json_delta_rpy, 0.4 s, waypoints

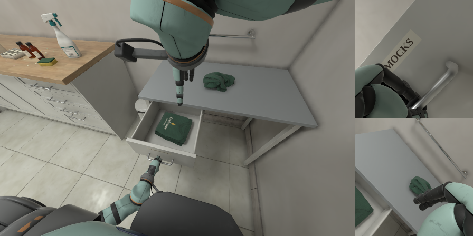R 397 73 526, 0 0 -100, 100 0 0, 81, tips 13 -10 103, 18 89 104, 3 90 105. L 332 191 62, 58 0 -82, -82 1 -58, 0, tips 12 -33 104, 17 -40 103, 4 -39 103. Base. Head 14 43. Camera 153 23 720, 59 18 -79, 24 -97 -4

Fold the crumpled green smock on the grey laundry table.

{"right": {"position": {"x": 1.7, "y": -0.5, "z": -0.7}, "rotation": {"roll": 0.0, "pitch": 0.2, "yaw": 0.0}}, "left": {"position": {"x": 43.4, "y": -1.2, "z": 3.2}, "rotation": {"roll": 0.0, "pitch": 0.0, "yaw": 0.5}, "thumb": {"thumb_x": 4.2, "thumb_y": -26.7, "thumb_z": -13.4}, "index": {"index_x": -0.1, "index_y": 11.8, "index_z": -6.6}, "middle": {"middle_x": 0.1, "middle_y": 3.9, "middle_z": -3.6}}}
